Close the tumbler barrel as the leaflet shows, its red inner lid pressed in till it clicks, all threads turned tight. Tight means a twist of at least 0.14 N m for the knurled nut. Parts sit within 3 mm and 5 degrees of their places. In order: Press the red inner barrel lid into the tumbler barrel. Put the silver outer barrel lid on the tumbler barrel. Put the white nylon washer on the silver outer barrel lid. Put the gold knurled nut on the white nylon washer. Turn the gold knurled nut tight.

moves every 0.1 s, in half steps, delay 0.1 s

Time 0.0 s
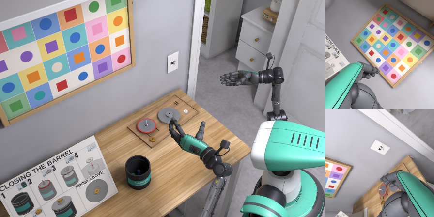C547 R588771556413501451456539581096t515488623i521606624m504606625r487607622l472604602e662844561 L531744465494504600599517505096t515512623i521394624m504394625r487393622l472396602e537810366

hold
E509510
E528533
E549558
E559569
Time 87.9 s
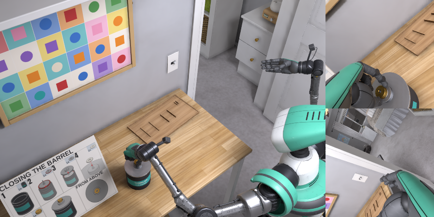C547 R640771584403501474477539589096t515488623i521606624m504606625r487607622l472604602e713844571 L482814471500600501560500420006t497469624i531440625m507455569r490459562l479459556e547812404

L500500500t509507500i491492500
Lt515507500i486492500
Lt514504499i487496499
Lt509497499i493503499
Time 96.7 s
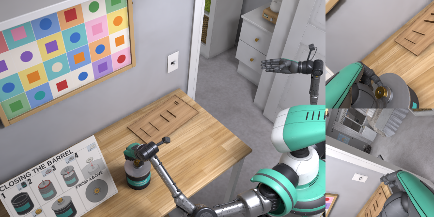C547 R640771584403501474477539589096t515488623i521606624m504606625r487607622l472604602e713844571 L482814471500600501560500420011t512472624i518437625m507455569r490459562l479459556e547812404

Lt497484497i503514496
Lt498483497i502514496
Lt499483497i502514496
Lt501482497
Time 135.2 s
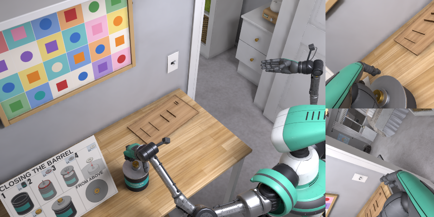C547 R640771584403501474477539589096t515488623i521606624m504606625r487607622l472604602e713844571 L481815470500600501560500420096t515511623i523399626m506394625r490460566l479461559e547813404

L485496487t500484501i500509499m500512500
L488496488t500487500m500512500
Lt500489500m500512500
L498498496t499488500i501505499m500512500
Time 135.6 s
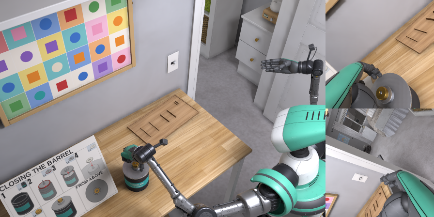C547 R640771584403501474477539589096t515488623i521606624m504606625r487607622l472604602e713844571 L479814468500600501560500420069t515493624i523409625m506409625r490460566l479461559e547812405

Lt500485500i500511500m500512500
Lt500488500i500514500m500512500
Lt500498500i500513500m500512500
Lt500499500i500507500m500505500
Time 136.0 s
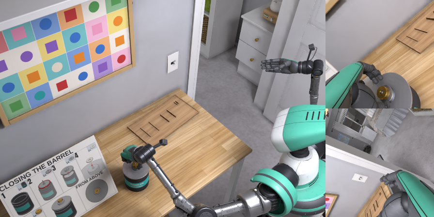C547 R640771584403501474477539589096t515488623i521606624m504606625r487607622l472604602e713844571 L479814468500600501560500420040t515480625i524424625m506426625r490460566l479461559e547812405

Lt500498500i500504500m500504500
Li500503500m500502500
Lt500497499i500502500m500503499
Lt500499500m500501500
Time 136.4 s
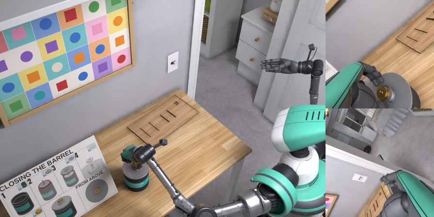C547 R640771584403501474477539589096t515488623i521606624m504606625r487607622l472604602e713844571 L479814468500600501560500420034t515477624i524428625m506429625r490460566l479461559e547812405

Lt500497500m500501500
Lt500493499i500503500m500503500r500499498l500499498
Lt500501500i500501500m500500501r500499500l500499500
Lm500499500r500500501l500500501
Lt500504500
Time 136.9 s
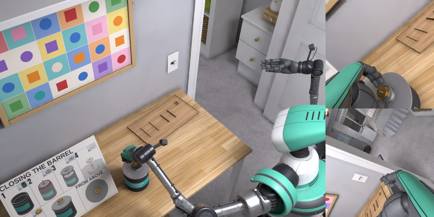C547 R640771584403501474477539589096t515488623i521606624m504606625r487607622l472604602e713844571 L479814468500600501560500420032t515476624i524429625m506429625r490460566l479460559e547812405

Lt500502500m500499500
Lt500497500i500502500m500503500
Lt500495500i500504500m500504500
Li500504500m500505500
Lt500501500i500504500m500505500
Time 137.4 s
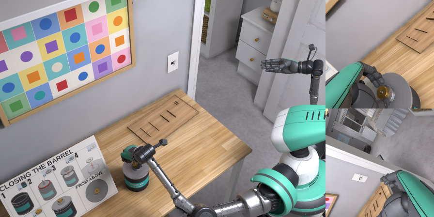C547 R640771584403501474477539589096t515488623i521606624m504606625r487607622l472604602e713844571 L479814468500600501560500420028t515475624i524432625m506432625r490460566l479461560e547812405

Li500504500m500505500
Li500504500m500505500
Li500504500m500505500
Li500504500m500499500
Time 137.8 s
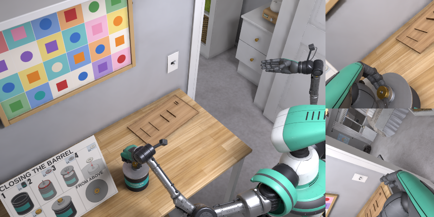C547 R640771584403501474477539589096t515488623i521606624m504606625r487607622l472604602e713844571 L479814468500600501560500420024t515477624i524437625m506437626r490460566l479461560e547812405

Li500504500
Li500505500m500499499
Lt501489498i499504498m500507498r500500499l500500499
Lt501482496i498507497m500510497r500500497l501500497
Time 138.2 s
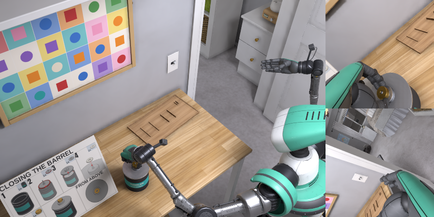C547 R640771584403501474477539589096t515488623i521606624m504606625r487607622l472604602e713844571 L479814468500600501560501420024t515477624i524439626m506436625r490460566l479461560e547812405

Lt501486497m500508498
Lt501484496i499508498m500508497r500500497l501499497
Lt501481495i499509497m499510496r500500497l501500497
Lt501480494i499510496m499511495r500500497
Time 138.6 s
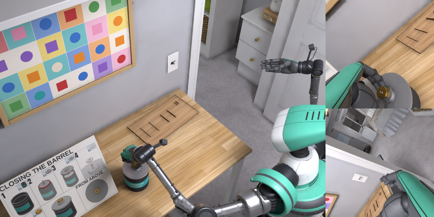C547 R640771584403501474477539589096t515488623i521606624m504606625r487607622l472604602e713844571 L479814468500600501560500420020t515474624i524440625m507438625r490460563l479460556e547812405

Lr500500497l500500498
L500500500r500500497l500500498
L500502500i498509497l500500498
L500506500
L500510500t501480494m500510496r499499498l500499499
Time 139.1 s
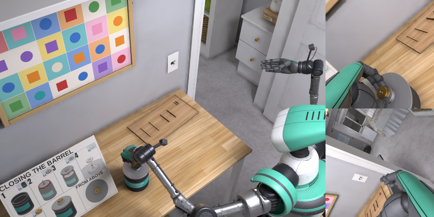C547 R640771584403501474477539589096t515488623i521606624m504606625r487607622l472604602e713844571 L479814468500600501560501420019t515474624i524440625m506439625r491460559l479461553e547812404

L500510500499502498500t502477492i498511496m500512495l500499499
L500510500499512498500t502474491i498512495m500513494
L500510500499524498500t502472490i497514495m499515493r500498499l500499499
L500508500498528501500
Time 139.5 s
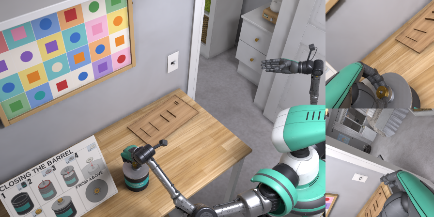C547 R640771584403501474477539589096t515488623i521606624m504606625r487607622l472604602e713844571 L479815468500600501556501417019t515473624i524440625m507439625r490459557l479460552e546812405

L500508500498530501500l500499499
L498510501500530500500r500499499
L497510499499530498500
L497510499499530498500
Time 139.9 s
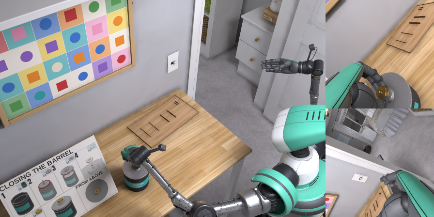C547 R640771584403501474476539589096t515488623i521606624m504606625r487607622l472604602e713844571 L479815468500600501537501407019t515473624i523440625m505439625r490458556l478458551e545812409

L497510499500528500500
L498510501498528501500
L497510499498530501500
L497508499499530498500
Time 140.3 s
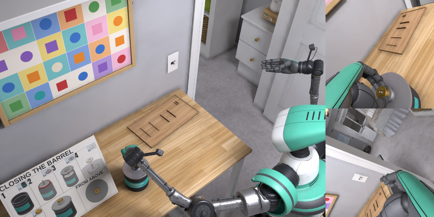C547 R640771584403501474476539589096t515488623i521606624m504606625r487607622l472604602e713844571 L479815468500600501517501401019t515473624i523440625m505439625r490457556l478458551e544810414

L496510500499530498500
L496510500500530500500
L496510502498528501500
L496510502498528501500
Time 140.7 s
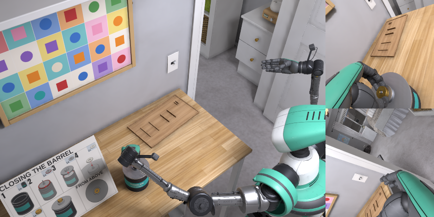C547 R640771584403501474476539589096t515488623i521606624m504606625r487607622l472604602e713844571 L480815468500600501496501400019t516473624i523440625m505439624r490457556l478458551e543805422

L496510500500530500500t500471490m500513494
L496510500500530500500
L496510502498528501500
L496510502498518501500
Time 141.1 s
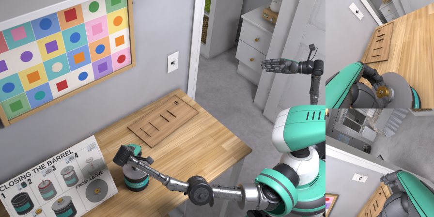C547 R640771584403501474476539589096t515488623i521606624m504606625r487607622l472604602e713844571 L480815468500600501476501403019t516473624i523440625m505440624r490457556l478458551e545796431

hold
hold
hold
L495506503499498498500t499485496i499507498m500507497e506486513
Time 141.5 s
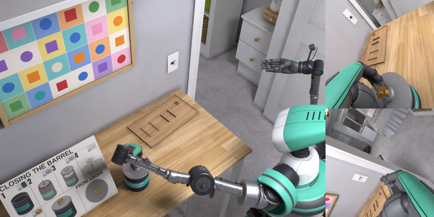C547 R640771584403501474476539589096t515488623i521606624m504606625r487607622l472604602e713844571 L480815468500600501470501405019t516473624i523440625m505439624r490457556l478458551e546793434

L495502503499496498500t500501500i500501500m500501500
L495500503500492500500i500499500m500499500e496512491
L496498500500488500500t500501500i500498500m500498500e484544465
L497498499500482500500t499501500i500498500m500497500
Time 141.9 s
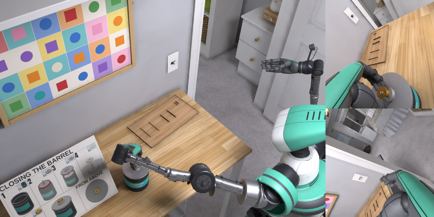C547 R640771584403501474477539589096t515488623i521606624m504606625r487607622l472604602e714844571 L479814468500600500474500403023t516476624i523438625m505439625r490457556l478458551e545795432

L499498498500474500500t499501500i500498500m500497500e491550442
L502500499500456500500t499507499i500490499m500490500r500500503l500501503
L504500498500440500500t500506500i500487500m500490501r500501503
L502500499502428499500t500503500i500490500m501492501r500502507l501502506
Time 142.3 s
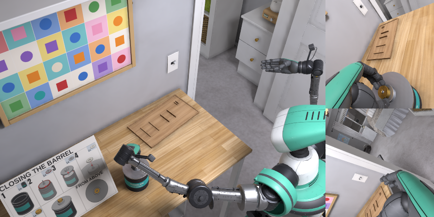C547 R640771584403501474476539589096t515488623i521606624m504606625r487607622l472604602e713844571 L479814468500600500499500400034t515480624i523431625m505431625r490458557l478459552e544807418

L502500499502420499500i500497500r500501504l500501504
L503500501502414499500t500498500i500501500r500500504l500500503
L503500501501412497500r500500502l500500502
L501500502501410497500r500500502
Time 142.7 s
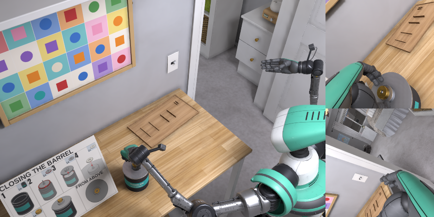C547 R640771584403501474476539589096t515488623i521606624m504606625r487607622l472604602e713844571 L479814468500600500555500417040t515481624i523425625m506426626r490459563l478460557e547812405

L500500500502410499500r500500502
L500500500500414500500r500500502l501500501e499496503
L500500500500416500500
L501498502500422500500r500501501
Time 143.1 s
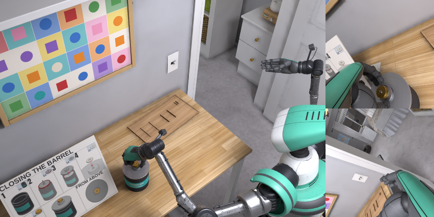C547 R640771584403501474477539589096t515488623i521606624m504606625r487607622l472604602e713844571 L479814468500600501596500473039t515481624i523426625m506426626r490459566l479460559e547812405

L501500502499432498500
L501500502499458498500
L500498500
Ll500501501
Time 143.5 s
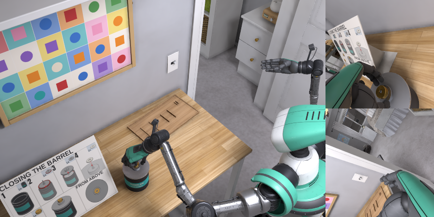C547 R640771584403501474477539589096t515488623i521606624m504606625r487607622l472604602e713844571 L479814468500600501600500505039t515481624i523426625m506426626r490460566l479460559e545812410

hold
Lt500498500i500502500m500503500
L498500501t500496500i500505500m500506500
hold
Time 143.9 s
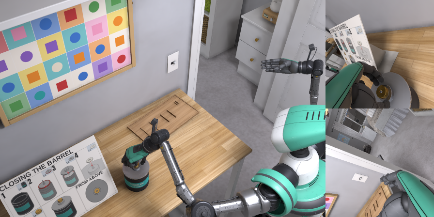C547 R640771584403501474477539589096t515488623i521606624m504606625r487607622l472604602e713844571 L479814468500600500600500505037t515480624i523427625m506428626r490460566l479461560e545812410

L497498499t499496500i500505500m500506499
Lt499497500i500505500m500506500
Lt500497500i500505500m500505500
Lt500499500i500505500m500505500
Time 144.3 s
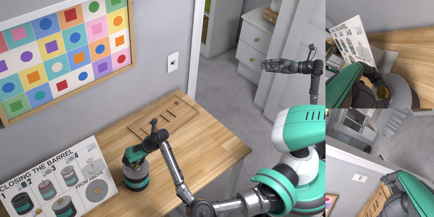C547 R640771584403501474477539589096t515488623i521606624m504606625r487607622l472604602e713844571 L479814468500600500600500505026t515476624i523434625m506436625r490460566l479461560e545812410

Lt500501500i500505500m500501500
Li500505500
Li500505500
Lt501493499i500503499m500504498
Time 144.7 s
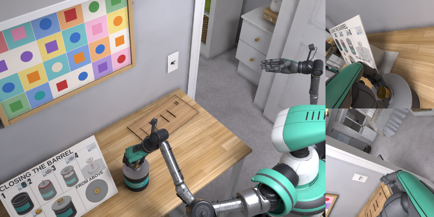C547 R640771584403501474477539589096t515488623i521606624m504606625r487607622l472604602e713844571 L479814468500600500600500505024t515477624i524438626m506436626r490460566l479461560e545812410

Lt501483496i499506497m500509496r500500497l500499498
Lt501482495i498507496m499510496l501500497
Lt501480495i498509497m499510496r500500497l501500497
Lt501480494m499511496r500500497l501499497
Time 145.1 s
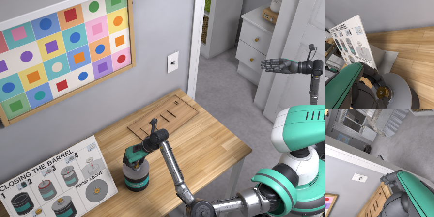C547 R640771584403501474477539589096t515488623i521606624m504606625r487607622l472604602e713844571 L479814468500600500600500505020t515473624i523440625m506438625r490460563l479461557e545812410

Lr500500497l501500497
Lr500500497l500500498
L502504499r500500497l500500498
L502506499
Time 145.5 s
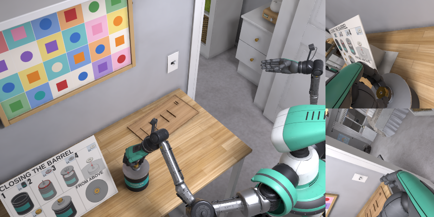C547 R640771584403501474477539589096t515488623i521606624m504606625r487607622l472604602e713844571 L479814468500600500600500505019t515473624i523440625m506438625r491460560l479461554e545812410

L499510498t501479493i498510496m500512494r500499498l500499498
L499510498t502477493i498512496m500514494
L499510498499512498500t502473490i498513495m500515493r499499498
L500510500499526498500t502472490r499499499l500499499
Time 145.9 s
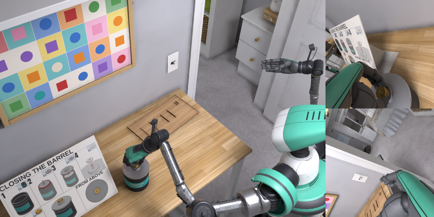C547 R640771584403501474476539589096t515488623i521606624m504606625r487607622l472604602e713844571 L479814468500600501600500502019t516473624i523440625m506438625r490459558l479460552e545812409

L500508500500534500500
L499508498500536500500r500499499l500499499
L499510498500536500500
L499510498499534498500
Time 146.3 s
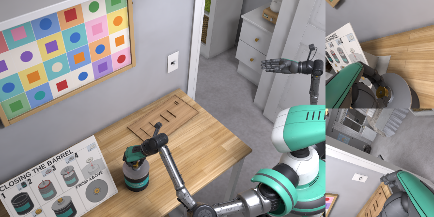C547 R640771584403501474476539589096t515488623i521606624m504606625r487607622l472604602e713844571 L479815468500600501597500477018t516473624i524441625m507438625r490458556l478458551e546813406

L499510498499534498500r500498499
L499510498500534500500
L499510498500536500500
L499510498500536500500
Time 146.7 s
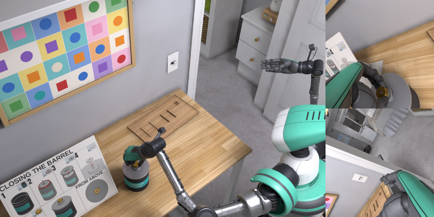C547 R640771584403501474476539589096t515488623i521606624m504606625r487607622l472604602e713844571 L479815468500600501589500454018t516473624i524441625m507438625r490457556l478458551e547813404

L497510499500534500500
L497510499499534498500
L497508499499536498500
L497508499500536500500t499472490
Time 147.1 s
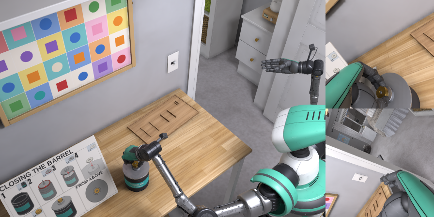C547 R640771584403501474476539589096t515488623i521606624m504606625r487607622l472604602e713844571 L479815468501600501575500434018t518473624i524440625m507438625r490457556l478458551e547813404

L497510499500536500500
L500510500498534501500
L498510501498526501500t496472489m499514494
L497510499500518500500
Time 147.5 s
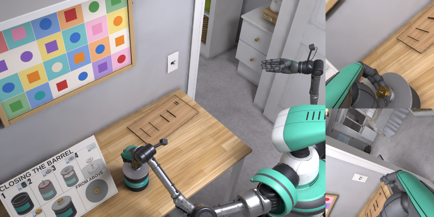C547 R640771584403501474476539589096t515488623i521606624m504606625r487607622l472604602e713844571 L479815468500600500559500419018t519473624i524440625m507439624r490457556l478458551e546813406

L497510499500514500500
L497510499499512498500
L498508501499512498500t494472489
L497502499500498500500
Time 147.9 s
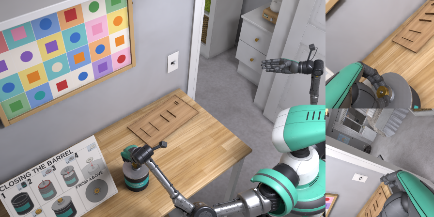C547 R640771584403501474476539589096t515488623i521606624m504606625r487607622l472604602e713844571 L479815468500600501552501414018t519473624i524440625m506439625r490457556l478458551e546813407

hold
Lt493472489i498512495
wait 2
Lt496480494i499508497m499510496
L498502501t498494499i500502500m500503499
Lt500501500i500499500m500499500
Lt500501500i500499500
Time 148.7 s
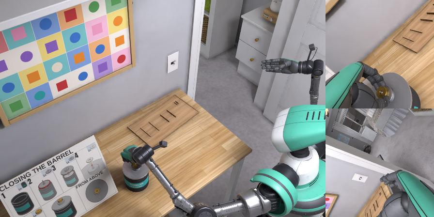C547 R640771584403501474477539589096t515488623i521606624m504606625r487607622l472604602e713844571 L479814468500600501554501416021t519474624i524439625m506438625r490457556l478458551e546813406

Lt500501500i500498500m500498500
Lt499501500i500497500m500497500
Lt498505499i500492500m500492500r500501502l500501501
Lt497511499i500487500m500487500r500502504l500501503
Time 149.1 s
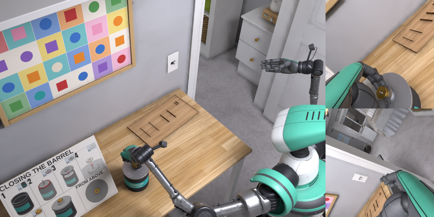C547 R640771584403501474477539589096t515488623i521606624m504606625r487607622l472604602e713844571 L479815468500600501554501416026t519477624i524437625m506435625r490457556l478458551e546813406

Lt497513500i500485500m500486500r500503505l500501503
Lt498507500r500501506l501501505
Lt499501500l500500503
Lt499499500r500500503l500500503
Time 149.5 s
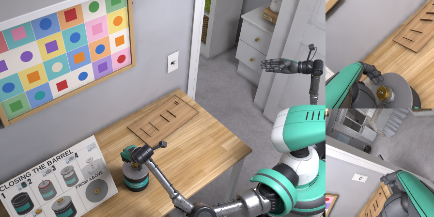C547 R640771584403501474477539589096t515488623i521606624m504606625r487607622l472604602e713844571 L479815468500600501554501416052t516488624i524421625m506420625r490459562l478460556e546813406

Lt500499501r500500502
Lr500500502l500500502
L500498500r500500502
hold
L500492500l501501501
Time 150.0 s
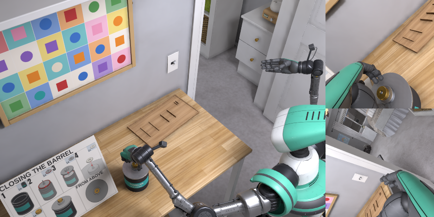C547 R640771584403501474477539589096t515488623i521606624m504606625r487607622l472604602e713844571 L479815468500600501554501416052t515487625i524420625m506420625r490459566l478460559e546813406

L502474499501500502500
L504452498503500505500
L515432495505500515500
L527424492506500523500
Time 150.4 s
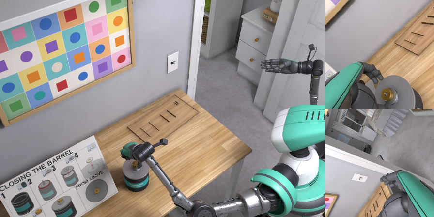C547 R640771584403501474477539589096t515488623i521606624m504606625r487607622l472604602e713844571 L480806468495600503554505416052t515487625i524420625m506420625r490459566l479461559e546811407

L533438489506500522500
L531460490504500514500
L517484494501500506500
L505494497501500502500
